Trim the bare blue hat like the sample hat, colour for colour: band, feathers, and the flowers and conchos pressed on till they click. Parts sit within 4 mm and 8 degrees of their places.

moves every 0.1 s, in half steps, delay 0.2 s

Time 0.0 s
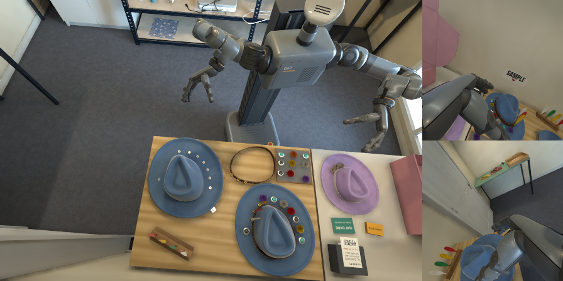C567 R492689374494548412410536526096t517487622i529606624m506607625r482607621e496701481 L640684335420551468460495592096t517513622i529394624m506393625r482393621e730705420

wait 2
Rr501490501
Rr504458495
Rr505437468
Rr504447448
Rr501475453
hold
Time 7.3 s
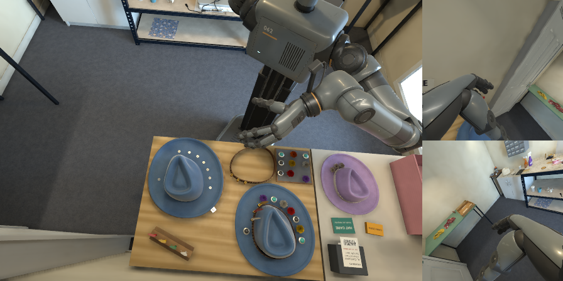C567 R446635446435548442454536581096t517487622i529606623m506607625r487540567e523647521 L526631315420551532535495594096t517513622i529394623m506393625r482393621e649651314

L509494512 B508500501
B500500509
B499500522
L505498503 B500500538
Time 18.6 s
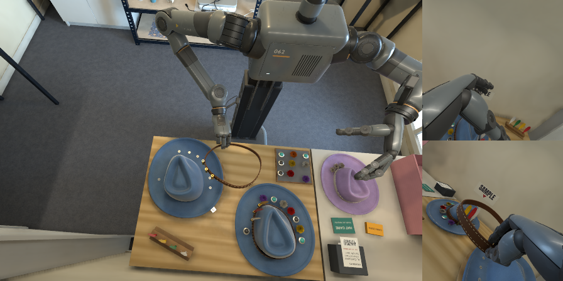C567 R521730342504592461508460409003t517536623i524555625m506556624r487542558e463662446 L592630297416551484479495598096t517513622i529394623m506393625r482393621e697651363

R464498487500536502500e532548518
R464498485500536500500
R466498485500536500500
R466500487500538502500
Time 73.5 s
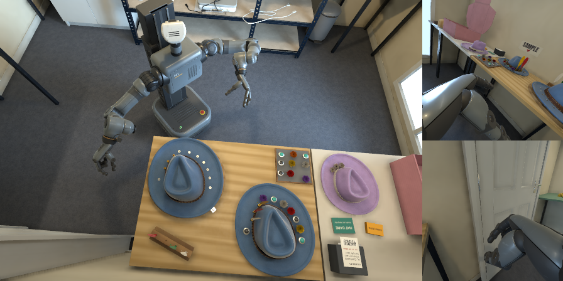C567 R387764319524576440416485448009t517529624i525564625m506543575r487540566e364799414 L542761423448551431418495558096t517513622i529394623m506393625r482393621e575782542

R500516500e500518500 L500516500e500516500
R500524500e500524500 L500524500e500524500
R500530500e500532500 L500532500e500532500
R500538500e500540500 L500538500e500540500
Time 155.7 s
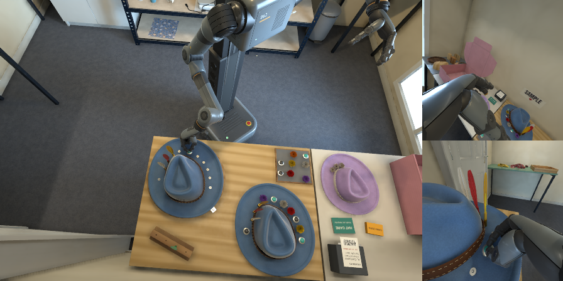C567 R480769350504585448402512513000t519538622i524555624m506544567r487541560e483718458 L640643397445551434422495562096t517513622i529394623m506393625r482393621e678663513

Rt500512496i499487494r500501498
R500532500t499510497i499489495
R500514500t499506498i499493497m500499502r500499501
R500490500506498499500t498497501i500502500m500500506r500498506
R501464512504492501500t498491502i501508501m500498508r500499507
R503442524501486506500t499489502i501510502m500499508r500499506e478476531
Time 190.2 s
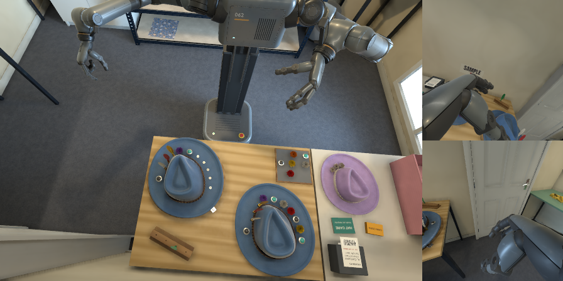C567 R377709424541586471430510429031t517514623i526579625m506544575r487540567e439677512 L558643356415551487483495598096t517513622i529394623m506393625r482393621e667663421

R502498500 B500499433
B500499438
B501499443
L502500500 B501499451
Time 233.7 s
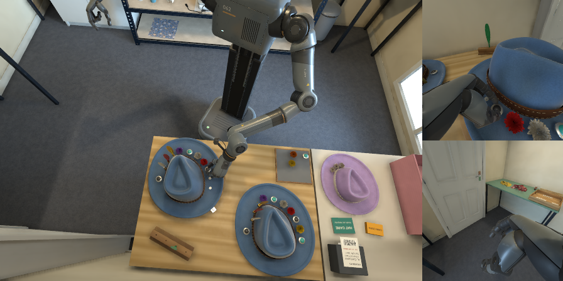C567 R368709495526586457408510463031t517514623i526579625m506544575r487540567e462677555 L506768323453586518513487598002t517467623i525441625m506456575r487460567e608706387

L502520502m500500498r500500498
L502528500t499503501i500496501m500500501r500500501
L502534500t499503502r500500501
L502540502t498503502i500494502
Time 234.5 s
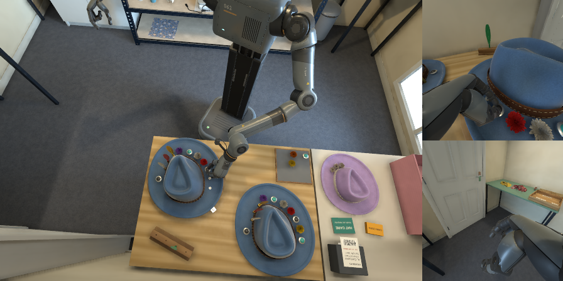C567 R369709496526586457408509463031t517514623i526579625m506544575r487540567e462677554 L507768323452586517514488598000t520463623i524444624m506456575r487460566e608707387

R496500493 Lt493506501
R496500491 Lt493507501i501493502
R496502491 L496506493502500500500t492507501
hold
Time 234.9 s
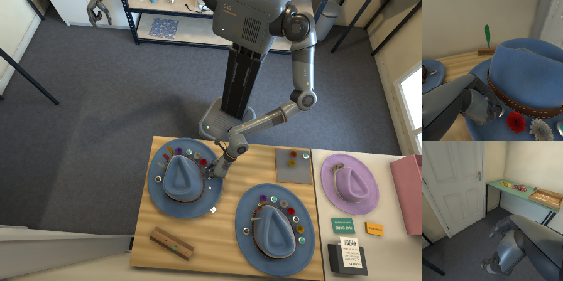C567 R368709496526586457408509463031t517514623i526579625m506544575r487540567e462677555 L506768322452586517514489598000t520463623i524444624m506456575r487460566e607707387

L497508495t493506501i500496501
R499500496 L503510503i500503499
Lt497500500i500504499
L507506505498500498500t498503500i500501499
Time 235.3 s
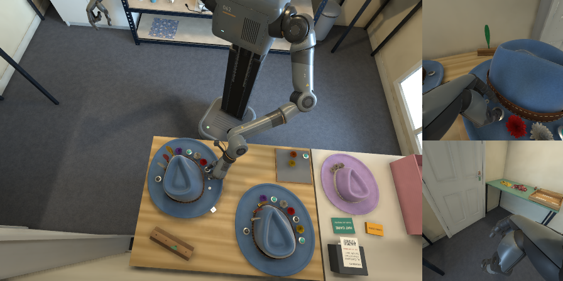C567 R368709495526586457408510463031t517514623i526579625m506544575r487540567e462677555 L505767321451585518515487598006t514469625i525437626m506456575r487460566e607706386

L517490504497502497500t498508499i500496499
L532470505497502497500t499508499
L552458503496498499500t503502499
L570464503496490501500t504498500
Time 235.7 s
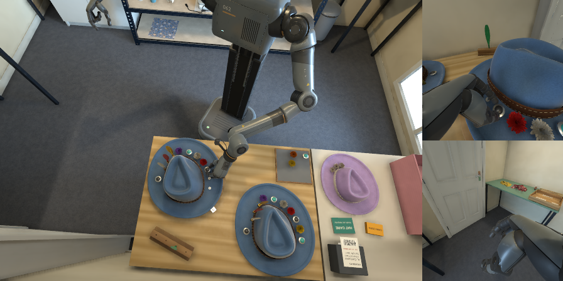C567 R368709495526586457408510463031t517514623i526579625m506544575r487540567e462677555 L507767322453586517515488598007t513471624i525439625m506456575r487460566e609706387

L586480508498476500500e566492533
L593494513500466500500
R500500502 L595502514500464500500
L597504514500464500500
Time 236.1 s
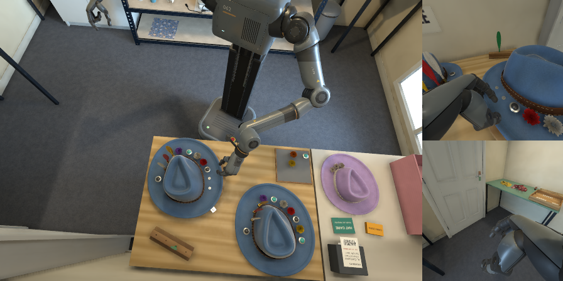C567 R368709495527586457408510463031t517514623i526579625m506544575r487540567e462677554 L522760323452587511506491599010t516473624i525436625m506456575r487460566e623703391

L601504515500464500500
L604504516500466500500t500504500i500496500e555488556
L600504517500470500500t500510500i501490500e550482553
L593506515500474500500e544482550
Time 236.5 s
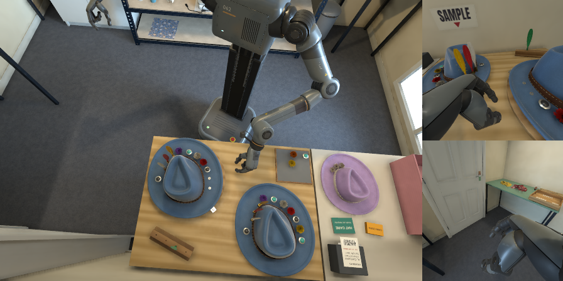C567 R368709495527586457408510463031t517514623i526579625m506544575r487540567e462677554 L546760326450587496475491596010t516472624i525436625m506456575r487460566e639703407

L587508516500478500500e541480548
L587508516500482498500
L585506516500484498500
L585508516500484500500
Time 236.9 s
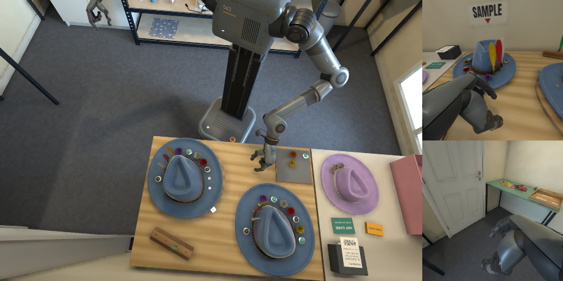C567 R368709495527586457408510463031t517514623i526579625m506544575r487540567e462677555 L567761330452587486458491590024t516481624i526426625m506456575r487460566e648698418

L586508518500486500500e531470547
L588508518500488500500e528468545
L587508516500486500500e524472546
L585510516500486500500e520474545
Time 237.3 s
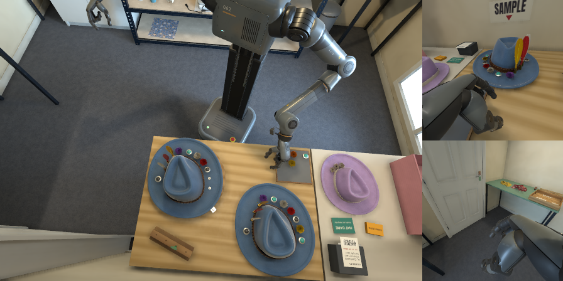C567 R368709495527586457408510463031t517514623i526579625m506544575r487540567e462677555 L584762333454587481449491585025t516482624i526426625m506456575r487460566e653693427

L585508516500486500500e516476544
L586508518500486500500e514478544
L586508518500486500500e511480543
L579508516500488498500e508484537
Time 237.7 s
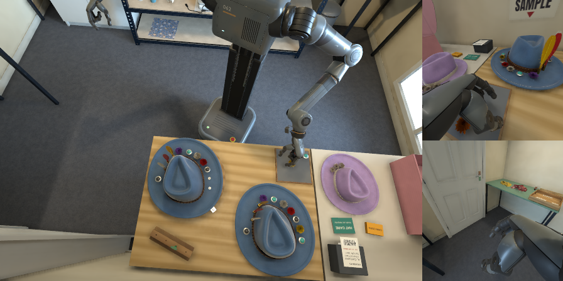C567 R368709495526586457408510463031t517514623i526579625m506544575r487540567e462677555 L606764337456587476439491579025t516482624i526426625m506456575r487460566e659686439

L560506512500490498500e504490528
L538504506500494500500
L519502502
hold
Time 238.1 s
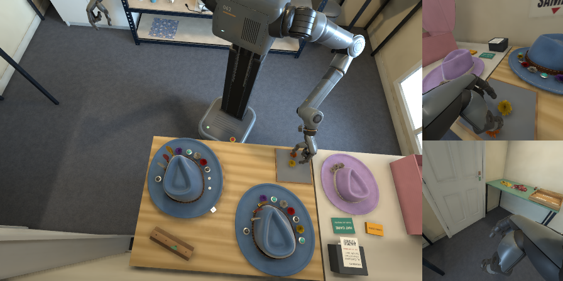C567 R368709495526586457408510463031t517514623i526579625m506544575r487540567e462677555 L621766341459587473433491574025t516482624i526426625m506456575r487460566e660683445

hold
L486506491
L473512479
L473516477500498500500
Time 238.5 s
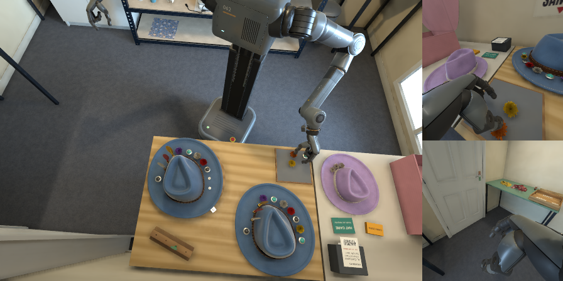C567 R368709495526586457408510463031t517514623i526579625m506544575r487540567e462677555 L622766340459587472432491573025t516482624i526426625m506456575r487460566e660684445

L477520480
L483520487
L488520492
L493522495e494512489
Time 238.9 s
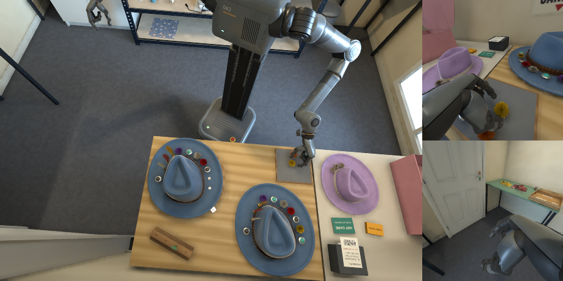C567 R368709495526586457408510463031t517514623i526579625m506544575r487540567e462677555 L617770336459587472432491573025t516482624i526426625m506456575r487460566e657690441

L495518497e494508491
L498510498e495506497
Le498502500
hold
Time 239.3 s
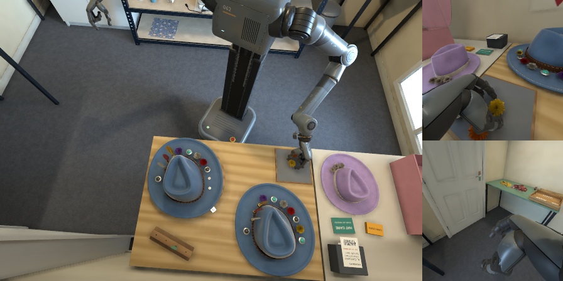C567 R368709495526586457408510463031t517514623i526579625m506544575r487540567e462677555 L615774335459587472432491573025t516482624i526426625m506456575r487460566e655692439

Lt501496500i500502501
Lt500494500i499504500
Lt500494500
Lt500495500i500506500
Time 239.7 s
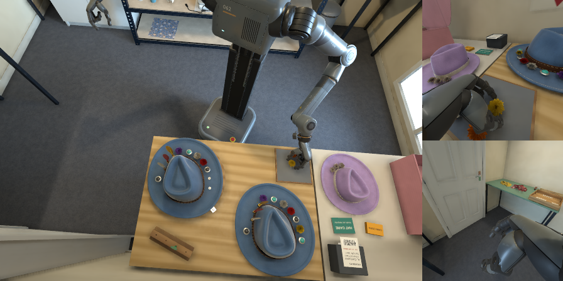C567 R368709495526586457408510463031t517514623i526579625m506544575r487540567e462677554 L615774335459587472432491573021t517479624i526427625m506456575r487460566e655692439

Lt500495500
Lt500495500i500505500
Lt500497499i500503499
Lt500495499i500505499m500500497r500500498
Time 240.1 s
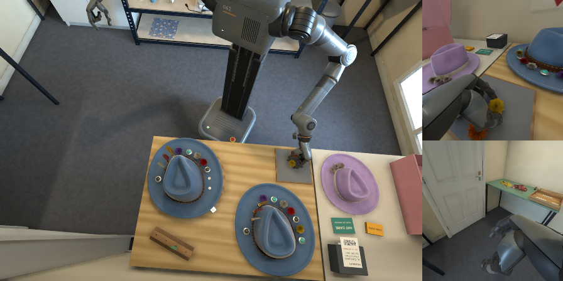C567 R368709495526586457408510463031t517514623i526579625m506544575r487540567e462677554 L615774335459587472432491573017t517476624i526431625m506456575r487460566e655692439

Lr500500497
Lt500493499i500506499m500500497
Lm500500497r500500497
hold
Lm500500497r500499498
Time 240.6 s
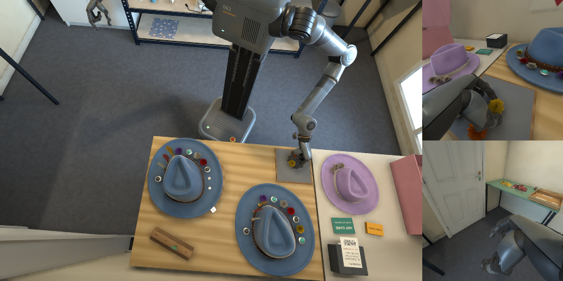C567 R368709495526586457408510463031t517514623i526579625m506544575r487540567e462677555 L615774335458587472432491573016t517476624i525432625m506456571r487460563e655692439

L502500500
L502480500
L500458498500502500500t501495499i500504499r500500499
L484448493500506500500
L465452491500508500500
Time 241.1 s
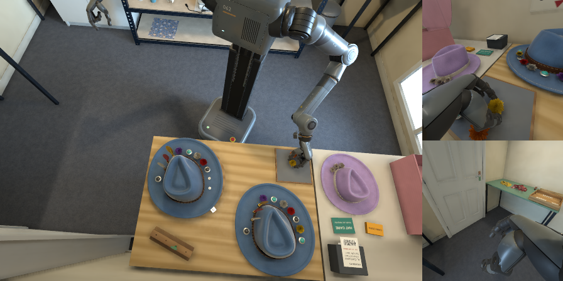C567 R368709495526586457408510463031t517514623i526579625m506544575r487540567e462677555 L615769335458587472432491573015t516476624i525432625m506456569r487459561e657689439

L439466483500516500500e504486460
L415484475500524500500e496498444
L404492472500528500500
L401494470500528500500
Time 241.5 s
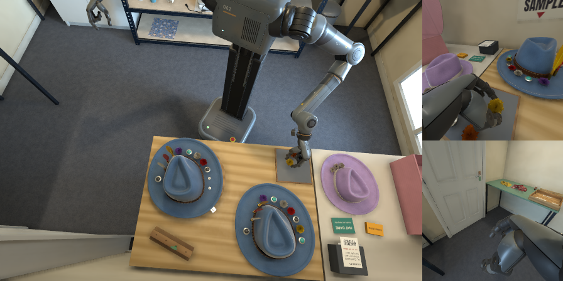C567 R368709495526586457408510463031t517514623i526579625m506544575r487540567e462677555 L602762332455587477441491581015t517476624i525432625m506456569r487459561e658686431

L402494472500528502500
L402492472500528502500
L402492472500528500500
L402494472500530500500e462510430
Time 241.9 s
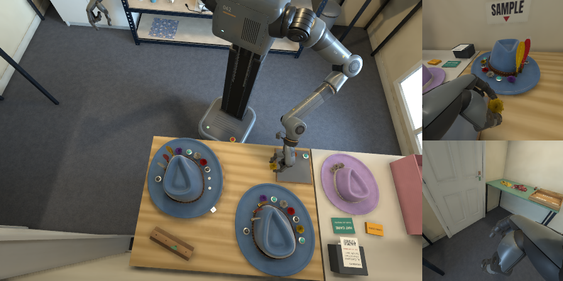C567 R368709495526586457408510463031t517514623i526579625m506544575r487540567e462677555 L580761325451586488460491591015t517476624i525432625m506456569r487459561e653690417

L401496470500530500500t501494499i500506499
L403496470500530500500
L402498472500532500500
L401498470500532500500m500500499
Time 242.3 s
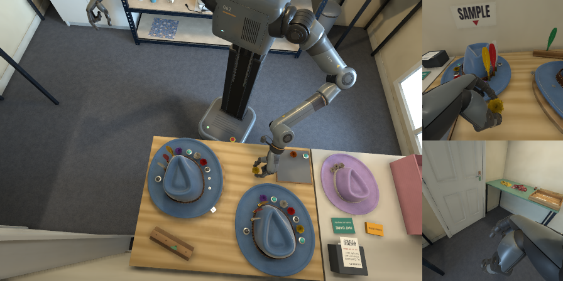C567 R368709495526586457408510463031t517514623i526579625m506544575r487540567e462677555 L558760319450587499482491598015t517475624i525432625m506456569r487459561e643693403

L401498470500532500500
L401498470500532500500
L401500470500532500500
L404502472500532500500
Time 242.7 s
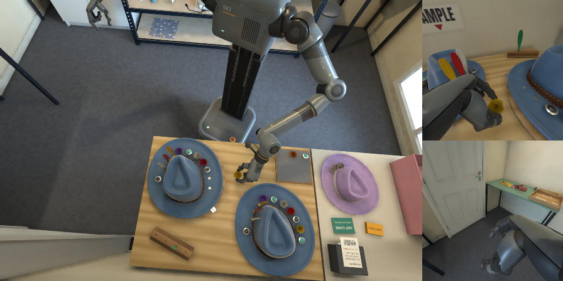C567 R368709495526586457408510463031t517514623i526579625m506544575r487540567e462677555 L536759313452587511507491599015t517475624i525432625m506456568r487459561e629694389

L420512479500526500500
L438524487500518500500
L463534498500510500500
L480532504
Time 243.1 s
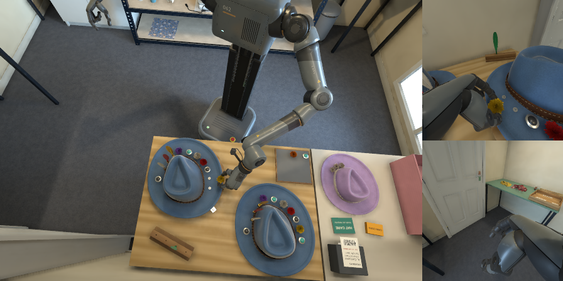C567 R368709495526586457408510463031t517514623i526579625m506544575r487540567e462677555 L518762308455587521526490596015t517475624i525432625m506456568r487459561e613694379

L495520503
Le498498498
hold
hold
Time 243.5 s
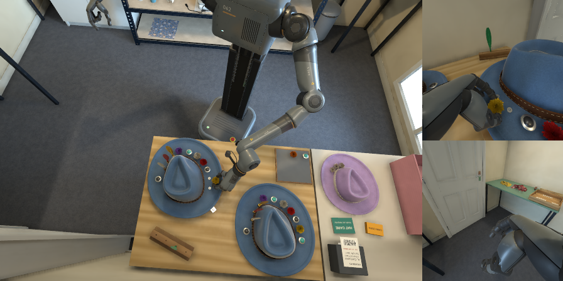C567 R368709495526586457408510463031t517514623i526579625m506544575r487540567e462677555 L516767308455587522528490596015t517475624i525432625m506456568r487459561e610696378

L484502510
L471506519
L468506521
L473506516
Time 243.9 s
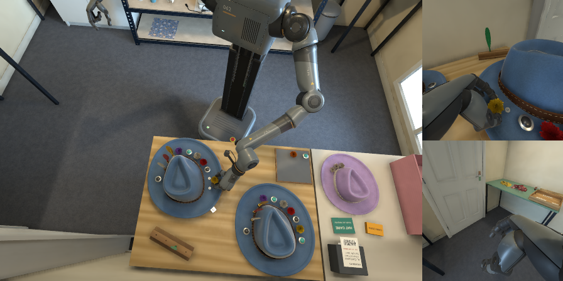C567 R368709495526586457408510463031t517514623i526579625m506544575r487540567e462677554 L513767310455587522528490596015t517475624i525432625m506456568r487459561e609696378

L482508510
L494512501t502495499m500500501r500500501
L498512498
L500510498
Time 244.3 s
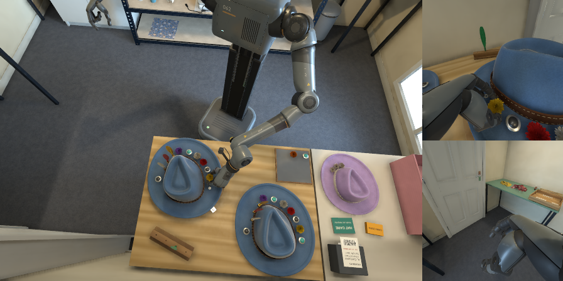C567 R368709495526586457408510463031t517514623i526579625m506544575r487540567e462677555 L508769313455587522528490596015t517475624i525432625m506456568r487459561e605699380

hold
L500504500t501496499i500503499
Lt500499500i500501500
Lt500501500i500499500
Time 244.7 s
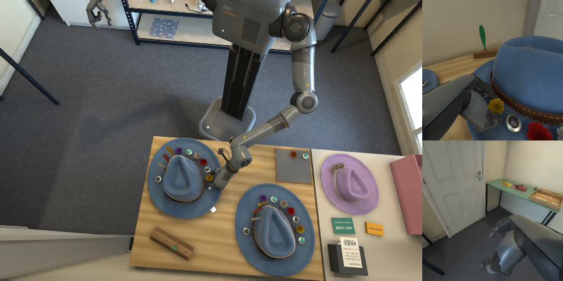C567 R368709495526586457408510463031t517514623i526579625m506544575r487540567e462677555 L508770312455587522528491596016t517476624i525433625m506456569r487459561e604700380

Lt500501500i500498500
Lt500502500i500498500
Lt500502500i500497500
Lt500504500i500495500
Lt500503500i501494500
Lt500501500i501494500
hold
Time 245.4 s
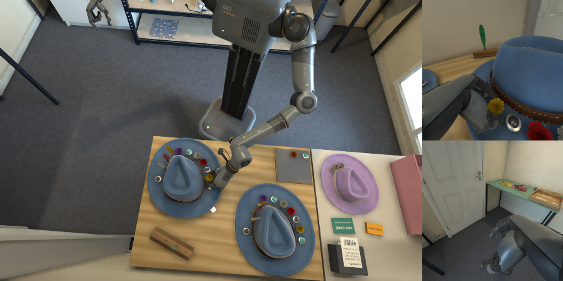C567 R368709495526586457408510463031t517514623i526579625m506544575r487540567e462677555 L508771312455587522528491596020t517479624i526430625m506456569r487459561e604700380

Li500496501
hold
Li500498501
hold
Li500499500
L500500500
L500486500i500499500
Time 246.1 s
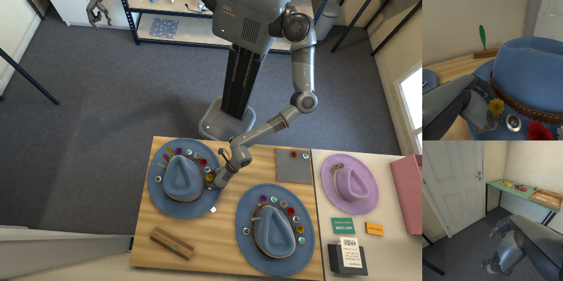C567 R368709495526586457408510463031t517514623i526579625m506544575r487540567e462677555 L508770312455587521528491596023t517481624i526426625m506456569r487459561e604700380

L500472498
L500472498i500501500m500500502r500500502
L500484500t500497500i500504500m500500506r500501505
L500494500504494499500t500491500i499510500
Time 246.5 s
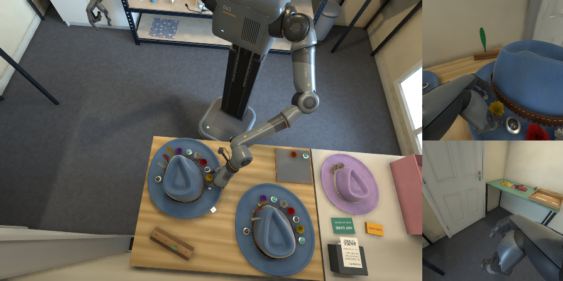C567 R368709495527586457408510463031t517514623i526579625m506544575r487540567e462677555 L508767312455587522528490596024t517481624i526425625m506456569r487459562e606699379

L500502498505488497500t500488500i499513500m500500504
L500504500503492497500t500488500i499513500
L500502500502496500500t499496500i499507500
Lt500496500i500504499
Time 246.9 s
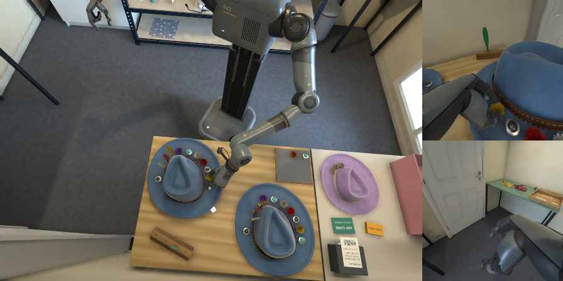C567 R368709495526586457408510463031t517514623i526579625m506544575r487540567e462677555 L508766312455587522522487597007t517470624i525438626m506456575r487460566e605699380

L500502500t500497499i500505498
L500506500t501492498i499509497m500500498r500500498
L500508500t500499500i500499500m500500501r500500501
L502516502i500499500r500500501
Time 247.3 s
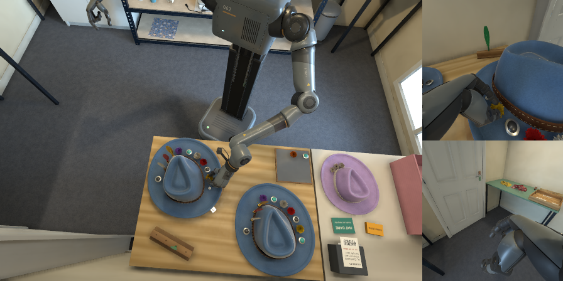C567 R368709495526586457408510463031t517514623i526579625m506544575r487540567e462677555 L508766312455587521522487597000t517466623i524444624m506456574r487460566e605699380

L502526502t501494498i500504498m500500499r500499500
L502532502t500493498m500500497r500500497
L502536502
L502536502m500500497r500500497
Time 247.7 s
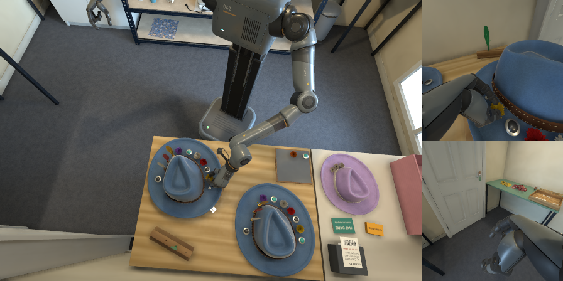C567 R368709496526586457408510463031t517514623i526579625m506544575r487540567e462677554 L508767312454586521522488597002t518468624i524442624m506456574r487459566e605700380

hold
hold
L502536502
L502534502t499492498
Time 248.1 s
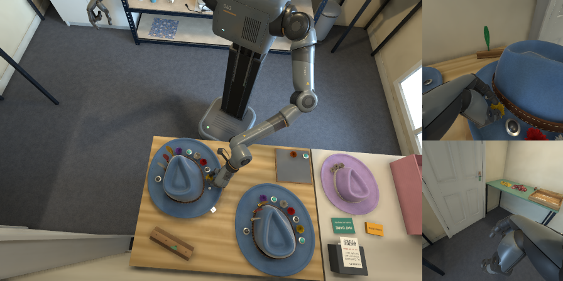C567 R368709496526586457408510463031t517514623i526579625m506544575r487540567e462677554 L508767312454586521522488597003t518468624i524442624m506456571r487459563e604700380

L502516502t499495498i500502499m500500501r500500501
L502494502501502496500t498500499i500497500m500500503r500500503e513490495
L515470495498506500500t498504500i500495500m500500504r500500504e528476490
L534450488495506503500t499505501i501494501e545468490
R504498501 L565458498497496503500
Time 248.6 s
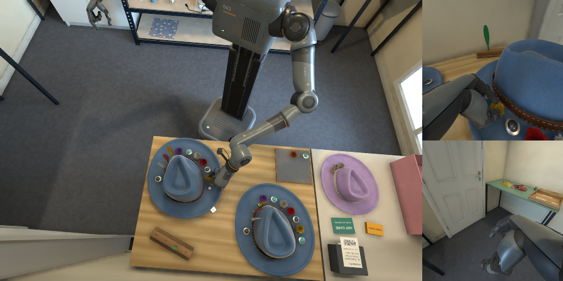C567 R368709495527586457408510463031t517514623i526579625m506544575r487540567e462677555 L508766312455587522523487596002t517467623i525441624m506456572r487459564e607698379

L588478512498484502500
L598492520500476500500
L601500521500472500500
L601502521500470500500
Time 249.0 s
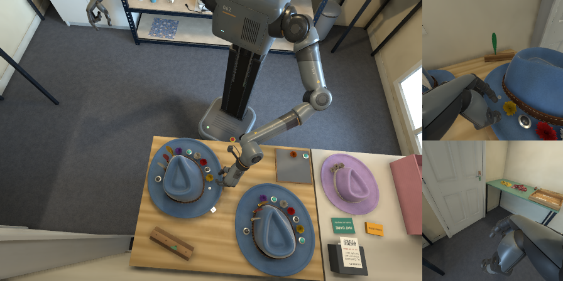C567 R368709495526586457408510463031t517514623i526579625m506544575r487540567e462677555 L521759312453586518519490598009t517471624i525436625m506456575r487459567e619695381

R498500502 L599502524500470500500
L600502525500474500500
L602504525500480500500t500502500i500498500e562472550
L597504522500486500500t500508500i501493500
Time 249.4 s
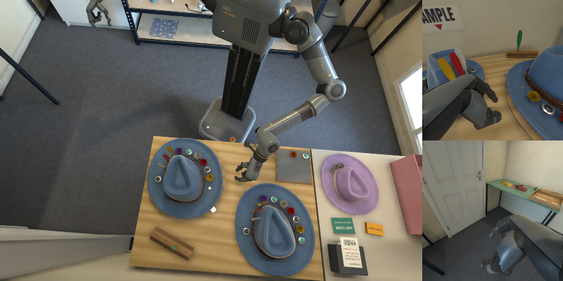C567 R368709495527586457408510463031t517514623i526579625m506544575r487540567e462677555 L546759317450586506495490599009t517472624i525436625m506456575r487459567e639694397

L591506521502488500500t500509500i501492500
L587508522502492500500
L584506521
L582506521
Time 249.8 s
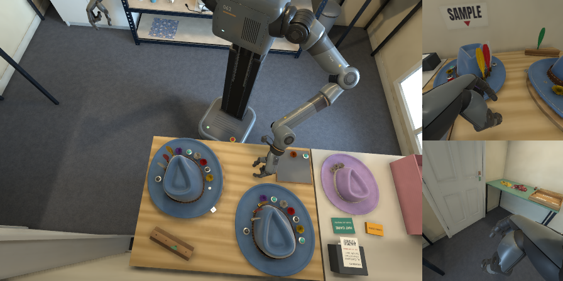C567 R368709495526586457408510463031t517514623i526579625m506544575r487540567e462677555 L565760321450587501484490598018t517477624i526430625m506456575r487459567e648688405

L582506521500502500500
L583506523500504500500
L585508523500506500500
L584508521500508500500
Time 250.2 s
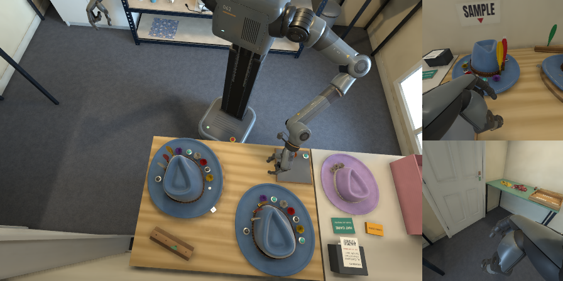C567 R368709495527586457408510463031t517514623i526579625m506544575r487540567e462677555 L585761327450587500484490598022t517480624i526427625m506456575r487459567e657676415

L582508521502508500500
L582508521502506500500
L582506521500506500500
L583506523500508500500
